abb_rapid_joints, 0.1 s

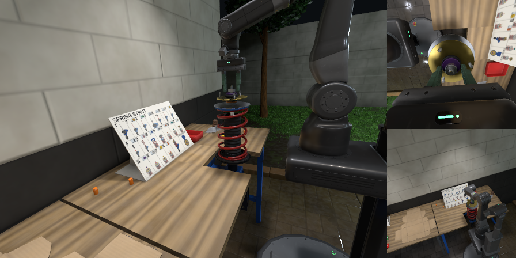R joints -6 9 101 0 70 94, 404 -32 338, 0 0 -100, 100 4 0, 46. Torso joints 518. Base. Camera 165 751 418, 47 -83 -30, -88 -47 -8
MoveAbsJ [-5.7,9.0,101.0,-0.2,70.1,93.6], vmax, fine, tool0;
g_MoveTo 46.2;
Set_torso [517.8];
Set_base [0.0,0.0,0.0];

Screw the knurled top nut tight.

MoveAbsJ [-5.7,8.9,101.0,-0.2,70.0,67.3], vmax, fine, tool0;
Set_base [-0.2,0.0,0.0];
